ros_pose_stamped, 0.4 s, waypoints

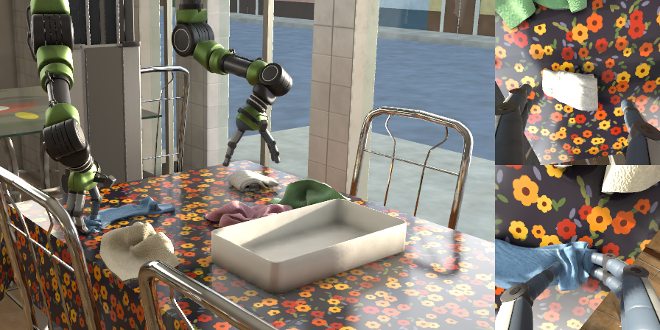R 477 -293 798, -1 0 -100, 60 -80 -1, 38, tips 0 -30 145, 12 26 147, -12 26 147. L 405 235 868, 1 0 -100, -24 -97 -1, 126, tips 0 75 146, 12 -74 147, -12 -74 147. Base. Camera 2038 -905 1391, -79 55 -26, 56 83 2
right_pose: {position: {x: 0.4768, y: -0.2932, z: 0.7976}, orientation: {x: -0.949, y: -0.314, z: 0.002, w: 0.003}}
right_gripper: {position: 0.0382}
right_thumb: {thumb_x: 0.0000, thumb_y: -0.0295, thumb_z: 0.1452}
right_index: {index_x: 0.0115, index_y: 0.0256, index_z: 0.1467}
right_middle: {middle_x: -0.0115, middle_y: 0.0259, middle_z: 0.1468}
left_pose: {position: {x: 0.4050, y: 0.2352, z: 0.8677}, orientation: {x: -0.992, y: 0.123, z: -0.004, w: 0.002}}
left_gripper: {position: 0.1261}
left_thumb: {thumb_x: 0.0000, thumb_y: 0.0751, thumb_z: 0.1455}
left_index: {index_x: 0.0115, index_y: -0.0743, index_z: 0.1470}
left_middle: {middle_x: -0.0115, middle_y: -0.0742, middle_z: 0.1468}
base: {forward: 0.0000, left: 0.0000, turn_left: 0.000}

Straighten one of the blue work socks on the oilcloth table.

right_pose: {position: {x: 0.4722, y: -0.2881, z: 0.7959}, orientation: {x: -0.949, y: -0.314, z: 0.001, w: 0.000}}
right_gripper: {position: 0.0248}
right_thumb: {thumb_x: 0.0000, thumb_y: -0.0231, thumb_z: 0.1456}
right_index: {index_x: 0.0115, index_y: 0.0178, index_z: 0.1467}
right_middle: {middle_x: -0.0115, middle_y: 0.0176, middle_z: 0.1468}
left_pose: {position: {x: 0.4051, y: 0.2350, z: 0.8677}, orientation: {x: -0.992, y: 0.123, z: -0.004, w: 0.003}}
left_thumb: {thumb_x: 0.0000, thumb_y: 0.0755, thumb_z: 0.1456}
left_index: {index_x: 0.0115, index_y: -0.0742, index_z: 0.1471}
left_middle: {middle_x: -0.0115, middle_y: -0.0741, middle_z: 0.1469}
base: {forward: -0.0001, left: 0.0000, turn_left: 0.000}
